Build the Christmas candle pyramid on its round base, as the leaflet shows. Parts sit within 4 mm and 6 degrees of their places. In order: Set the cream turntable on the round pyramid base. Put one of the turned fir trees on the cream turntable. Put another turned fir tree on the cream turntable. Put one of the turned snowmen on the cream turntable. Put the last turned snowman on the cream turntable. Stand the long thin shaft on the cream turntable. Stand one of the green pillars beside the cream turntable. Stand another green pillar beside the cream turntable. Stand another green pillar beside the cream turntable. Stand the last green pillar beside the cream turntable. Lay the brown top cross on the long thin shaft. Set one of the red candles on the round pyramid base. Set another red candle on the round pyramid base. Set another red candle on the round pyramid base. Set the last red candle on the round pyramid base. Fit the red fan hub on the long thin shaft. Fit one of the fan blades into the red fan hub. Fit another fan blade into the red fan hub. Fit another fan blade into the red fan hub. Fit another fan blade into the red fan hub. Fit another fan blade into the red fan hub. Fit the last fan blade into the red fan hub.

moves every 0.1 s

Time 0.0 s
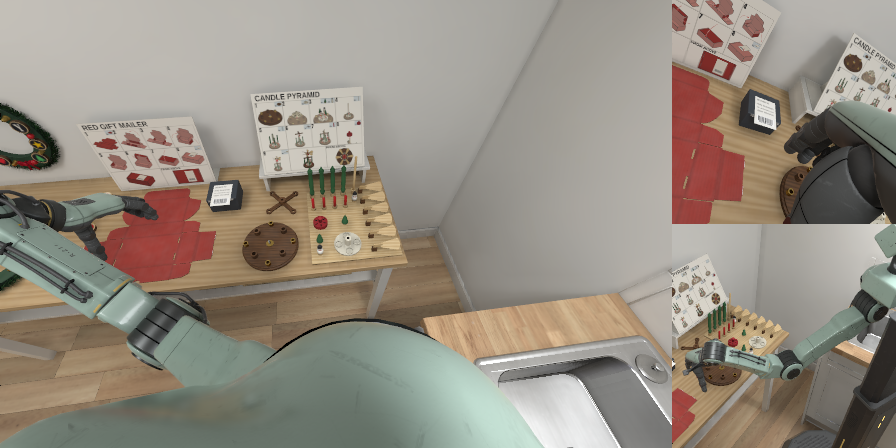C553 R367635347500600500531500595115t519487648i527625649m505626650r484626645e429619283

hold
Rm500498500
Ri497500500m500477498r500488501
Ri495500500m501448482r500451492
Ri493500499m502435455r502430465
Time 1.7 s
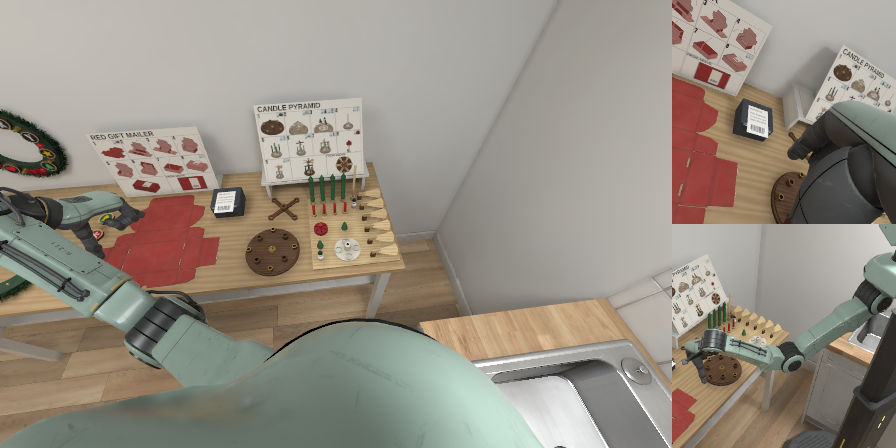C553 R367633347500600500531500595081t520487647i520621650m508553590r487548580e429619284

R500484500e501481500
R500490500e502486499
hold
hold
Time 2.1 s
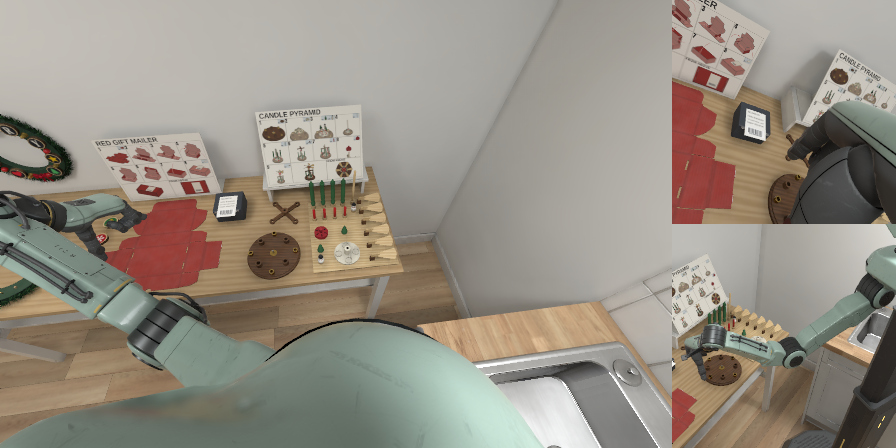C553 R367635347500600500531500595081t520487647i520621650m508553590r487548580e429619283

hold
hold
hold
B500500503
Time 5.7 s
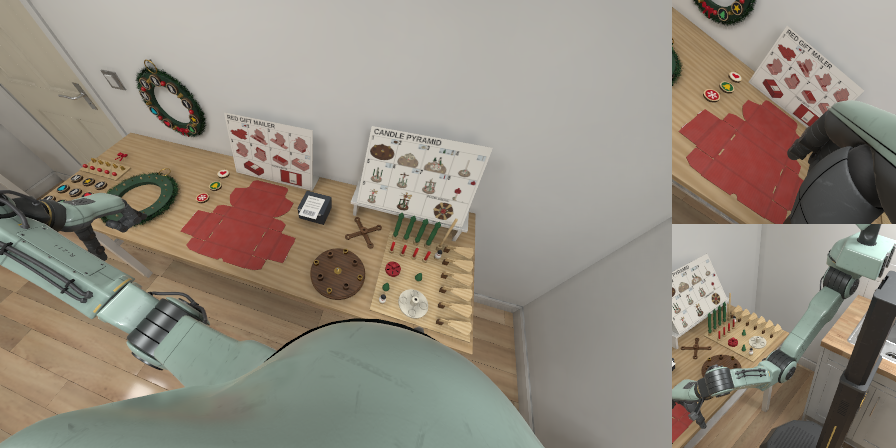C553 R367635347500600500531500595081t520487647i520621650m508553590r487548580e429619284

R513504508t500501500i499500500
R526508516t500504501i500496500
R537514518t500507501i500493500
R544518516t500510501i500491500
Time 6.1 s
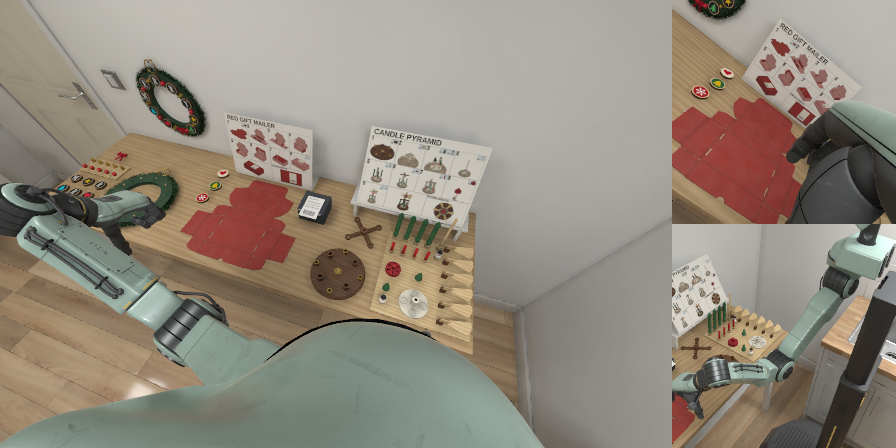C553 R379639353500600500531500595072t520492649i520614650m508553590r487548580e436625285

R547521513t500511501i500491500
R546522512t500511500i500490500
R546524511t500511500i500489500
R546524510t500510500i500489500
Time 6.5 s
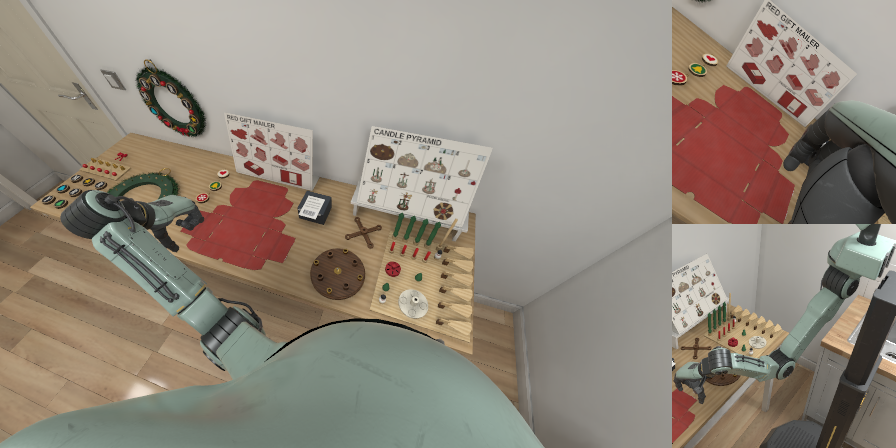C553 R400650358500600500531500595052t520506649i520602650m508553590r487548580e450638286

R547524509t500510500i500489500
R547524508t500510500i500489500
R547524507t500509500i500494500
R547524507t500509500i500495500
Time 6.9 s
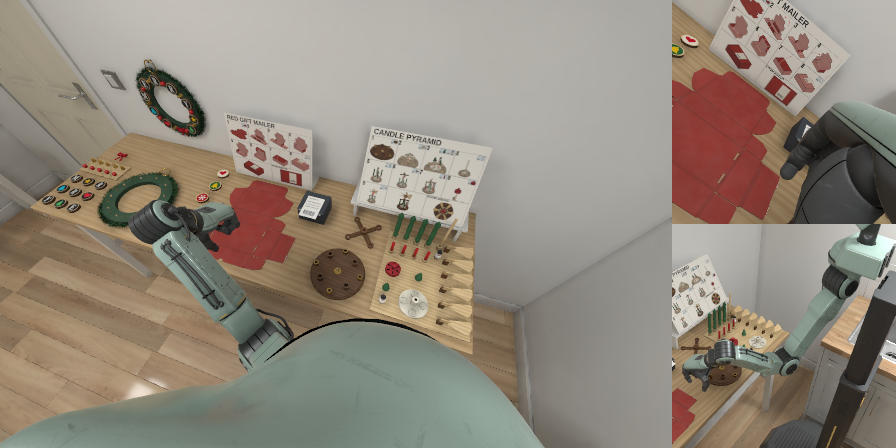C553 R421660362500600500531500595035t520518649i520591650m508553590r487548580e466648282

R547524506t500499500i500498500
R547523504t500505499i501490499m500500499r500500498
R548522502t500500499i500498500m501500500r500500499
R548522500t500505500m500500501
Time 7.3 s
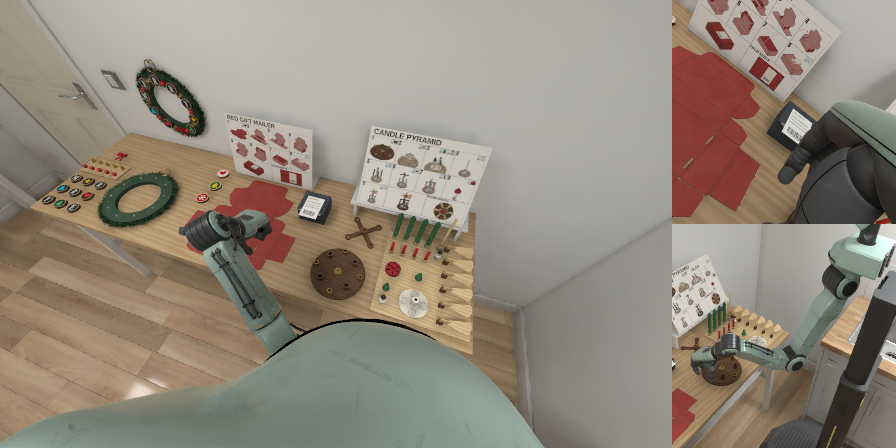C553 R442670363500600500531500595028t520521648i520585650m508552589r487548579e480656276

R549521499t500501500i499501500m500500501r500500501
R549520498t501510499i501490498m500500498r500500499
R549519496t500501500i499500500m500500499r500500501
R549519495t500501500i499500500
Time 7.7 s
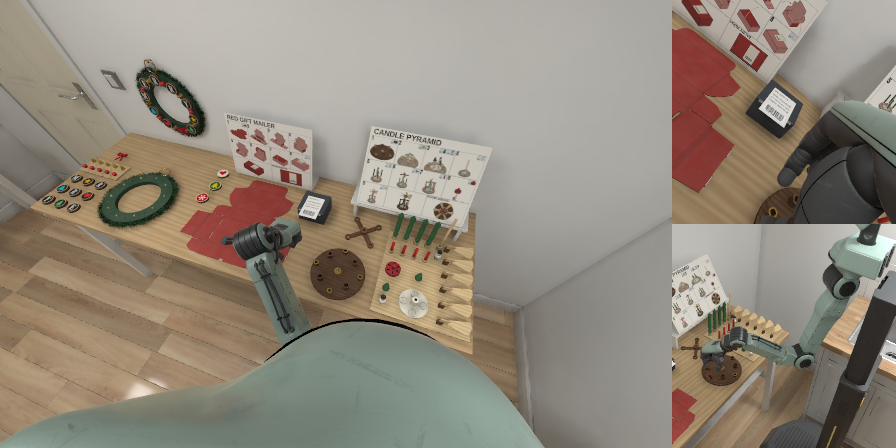C553 R463679362500600500530501595022t520526648i520583650m508552589r487548579e493661266

R549518493t499498501i499506501m500500501
R549517492
R549517490
R549516489
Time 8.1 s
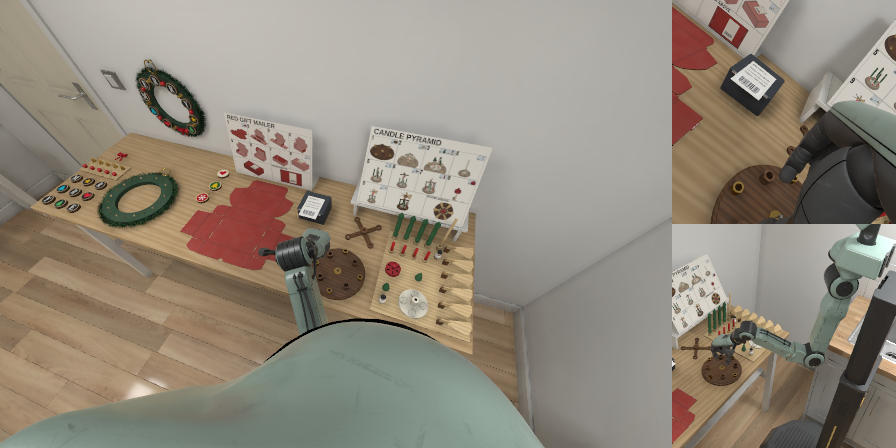C553 R485687358499600500531501595025t520525649i520586650m508552589r487548580e502663254

R549515488
R549515486500501499500
R549514485
R549513484
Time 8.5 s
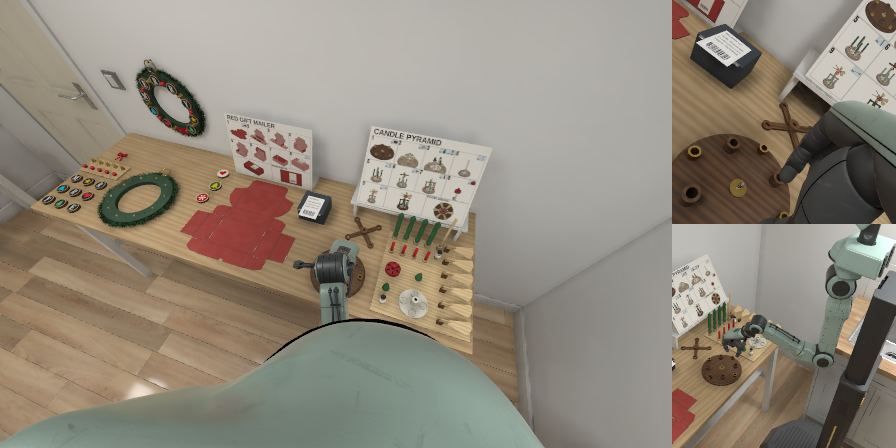C553 R507693352499600499531501595025t520525649i520587650m508552589r487548580e505664242

R549513483
R549512483
R549512484
R549513484
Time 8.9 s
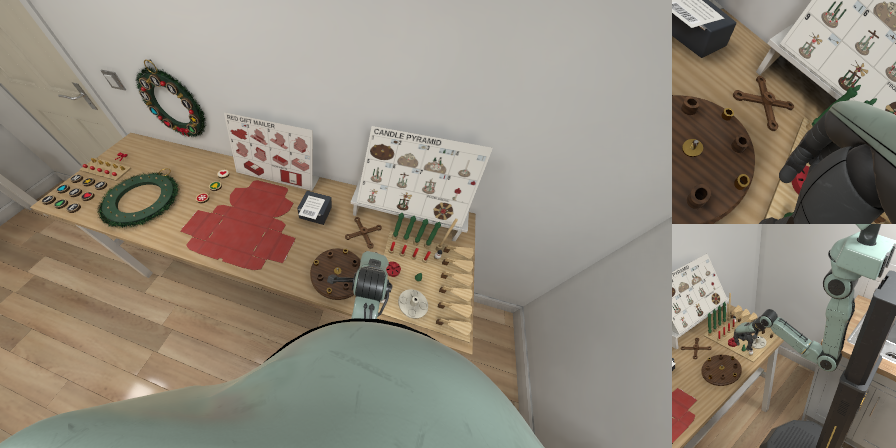C553 R529699344499600500531500595025t520525649i520587650m508552589r487548580e502663235

R549513485
R549513486
R549514487
R549514488
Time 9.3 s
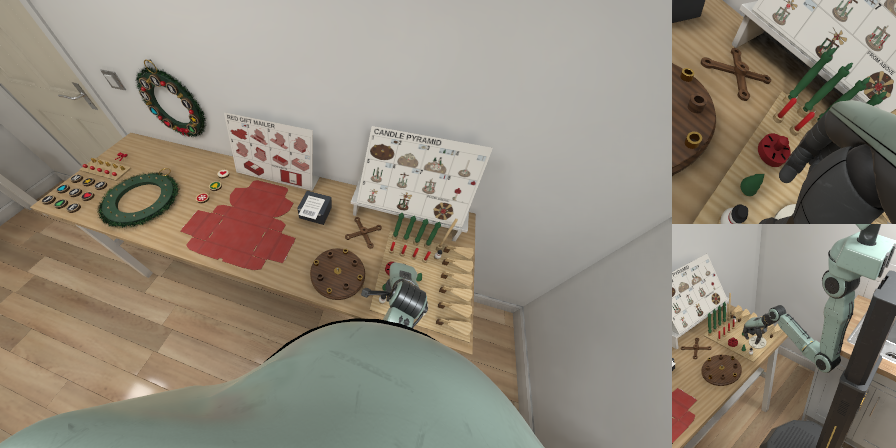C553 R550705338499600500531500595025t520525649i520587650m508552589r487548580e499663237

R550514491
R548515494
R540513499
R529510502
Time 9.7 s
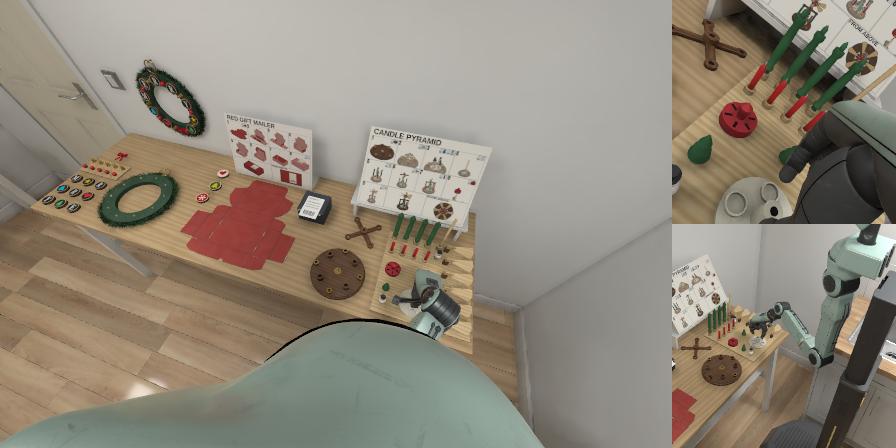C553 R569711336499600500531500595025t520525649i520587650m508552589r487548580e504664245

R515506502
R504502501
hold
hold
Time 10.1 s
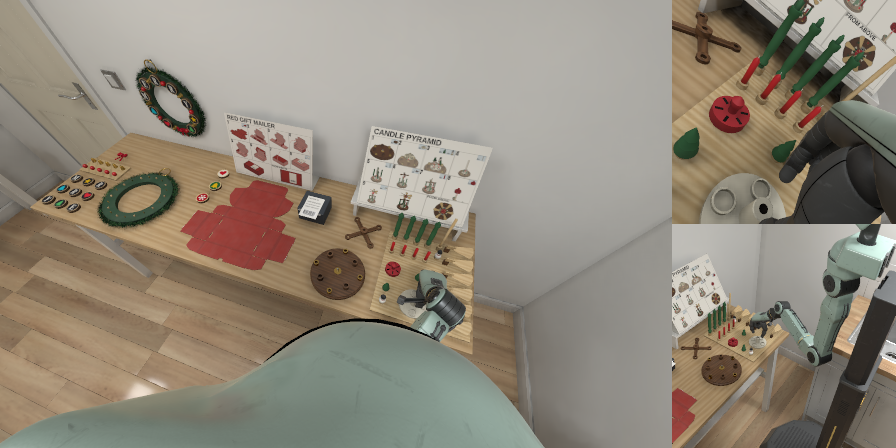C553 R572712337500600500531500595025t520525649i520587650m508552589r487548580e506664247

R498502498500501500500
R496505497
R497510497
R498513498t500504500i500498500
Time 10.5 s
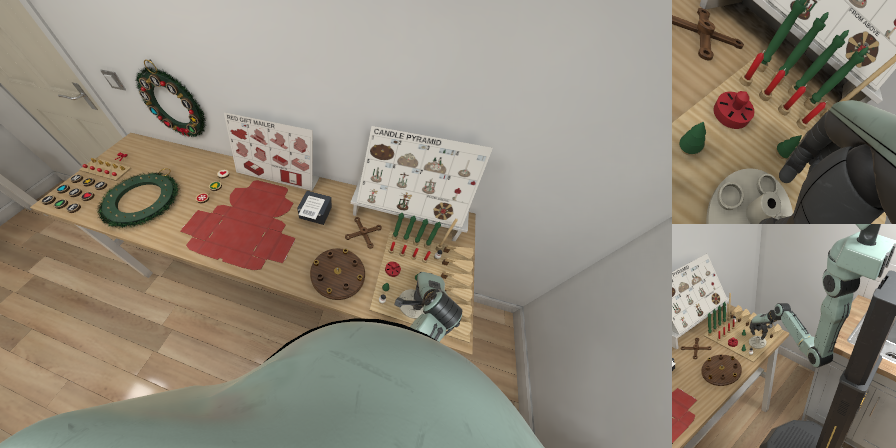C553 R571715335500600500532500595025t520525649i520587650m508552589r487548580e505664246

R499514500t500507500i501495500
R500513501i501494500
R500508500t500506500i501494500
Rt500505500i500495500
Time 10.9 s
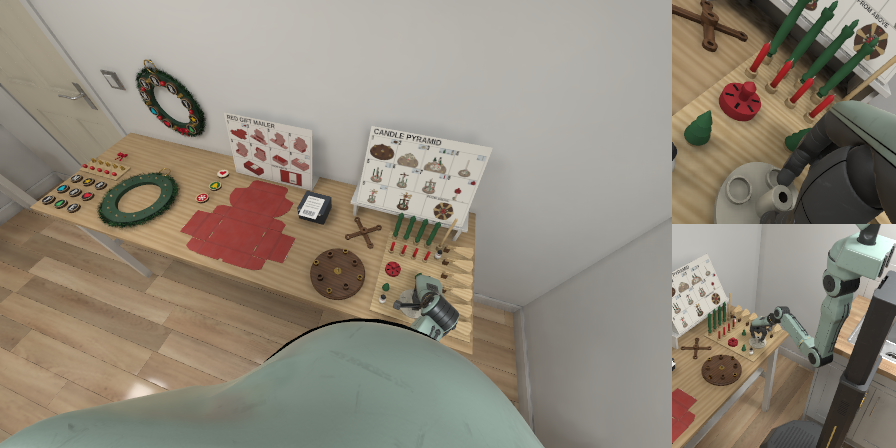C553 R570719335500600500532500595014t520533649i521580650m508552589r487548580e504664245

Rt500505500i500495500
Rt500505500i500495500
Rt500505500i501495500
Rt500503499i500497499
Rt501510497i502490497m500500498r500500497
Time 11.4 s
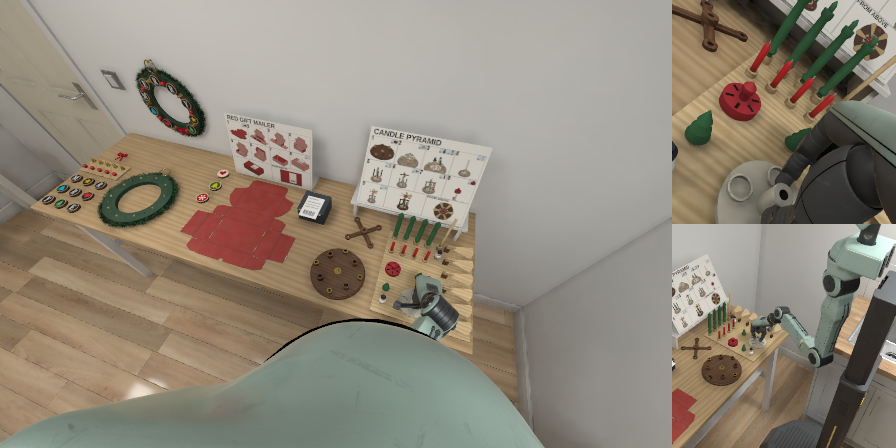C553 R571719335500600500532500595009t520536649i521576651m508552589r487548580e504664245

R500499500t501517494i502484494m500499496r500500496
R500493500t502520494i503482494
R500488500i503481494m500500496r500500496
R500491500t502519494i503482494m500500496
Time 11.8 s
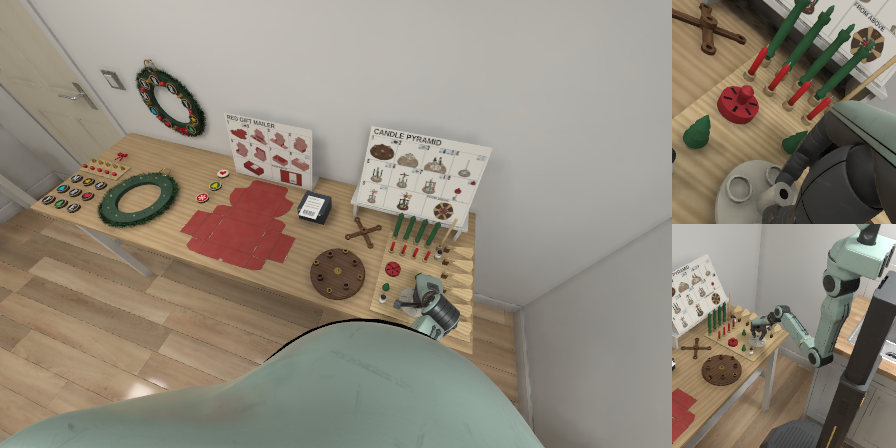C553 R570716335500600500532500595006t519538649i521575650m508552585r487548576e504664245

Rt502513496i502488496m500500496r500500497
Rt501508498i501492498m500500496r500500497
Rm500500496r500501497
R500497500m500500496r500501497
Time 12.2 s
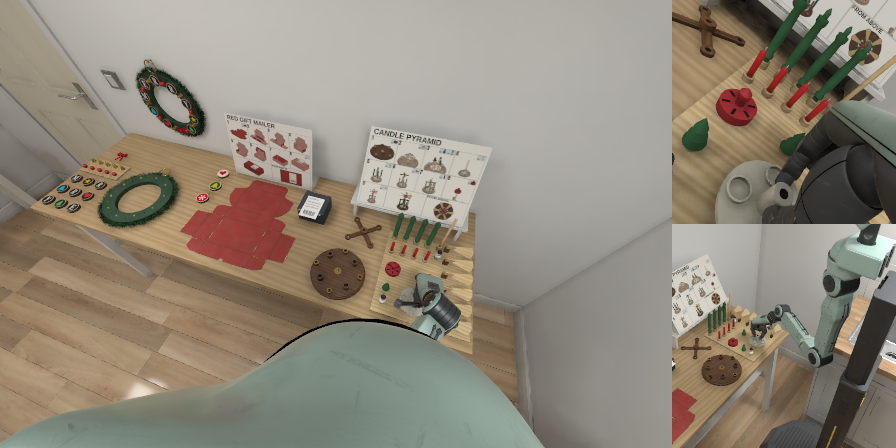C553 R571716335500600500532500595007t519537649i521576650m508552580r487549572e504664245

R498486501r500501497
R493474504m500501498
R480469509500501500500r499501498
R468471515500502500500t502510498i501491498m500502499r499502499
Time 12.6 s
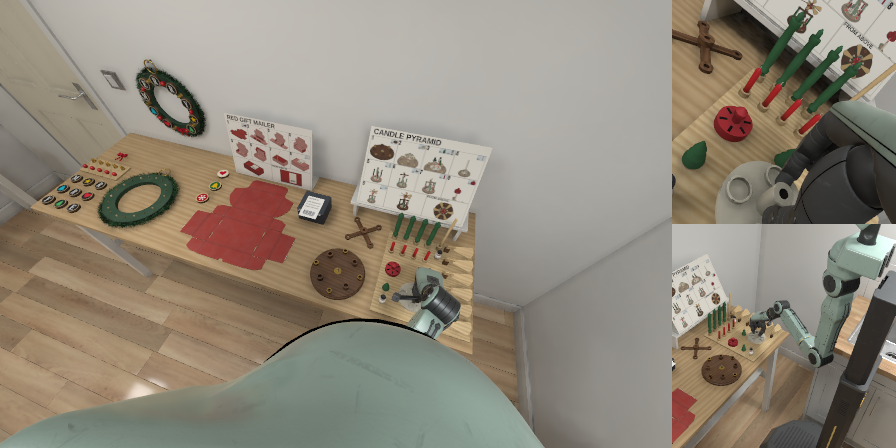C553 R566706337500600500533500594008t519537649i521576650m509553577r487550569e504664245

R459480519500503500500t502512497i501489497m500501499
R454489521t502514496i502487496r500501499
R452497522501502501500t502515495i503484495
R453501522501502501500t502517495i503483495
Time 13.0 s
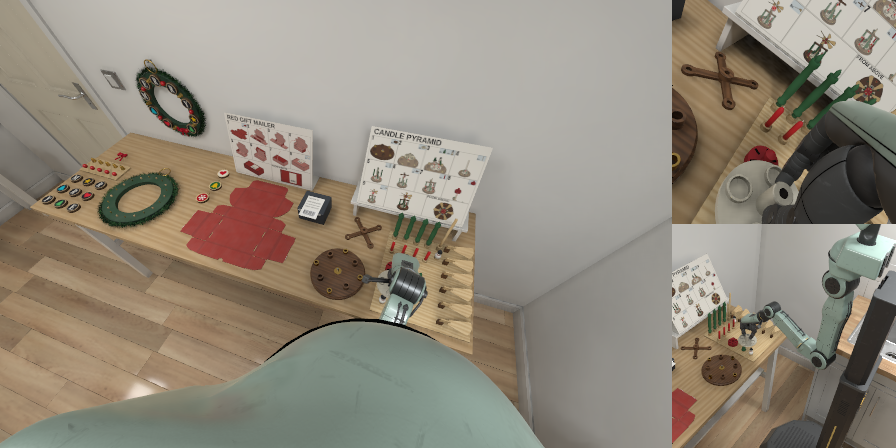C553 R547700346501600500536500593008t520538649i521575650m509554576r486551567e503664242

R453504522500502501500t502518494i503481494
R453506522500502500500
R453508522501502500500
R453510522501502501500
